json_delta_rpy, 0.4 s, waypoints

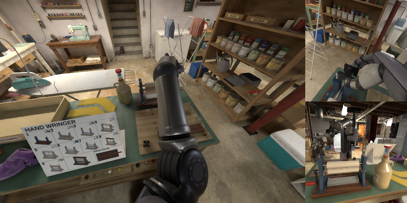R 349 -772 274, 40 -41 -82, -71 -70 0, 27, tips 13 19 104, 19 59 105, 5 59 105, -9 36 47. Base. Head -56 46. Camera 96 -70 683, 39 -58 -72, -83 -56 0

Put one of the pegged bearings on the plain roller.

{"arm": {"position": {"x": 9.7, "y": -1.1, "z": -8.1}, "rotation": {"roll": -0.3, "pitch": -0.2, "yaw": 0.7}, "grip": 0.16, "thumb": {"thumb_x": 0.9, "thumb_y": 13.4, "thumb_z": -3.5}, "index": {"index_x": -0.3, "index_y": -6.7, "index_z": -1.8}, "middle": {"middle_x": 0.7, "middle_y": -6.2, "middle_z": -1.8}, "ring": {"ring_x": 0.0, "ring_y": -0.4, "ring_z": 0.3}}, "base": {"forward": -0.2, "left": -0.1, "turn_left": 0.0}}
